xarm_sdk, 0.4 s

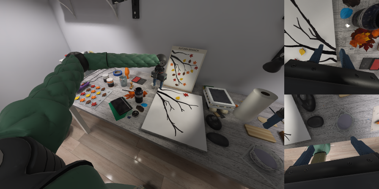R 523 -424 1039, 0 0 -100, 0 -100 0, 110. L 794 143 922, 1 0 -100, 34 94 0, 50. Base. Head 21 41. Camera 140 27 1397, 70 27 -66, 35 -93 0
right.set_servo_cartesian([522.8, -424.1, 1039.2, 179.9, 0.0, -0.2])
right.set_gripper_position(850)
left.set_servo_cartesian([793.7, 143.1, 922.0, 179.8, 0.5, 160.3])
left.set_gripper_position(383)
base.move(0.0, 0.0, 0.0)
head.move(20.8, 40.7)

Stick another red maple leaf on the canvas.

right.set_servo_cartesian([523.3, -424.0, 1040.1, 179.9, 0.0, -0.2])
left.set_servo_cartesian([759.1, 238.9, 938.7, 179.8, 0.1, 163.0])
base.move(-0.1, 0.1, 0.0)
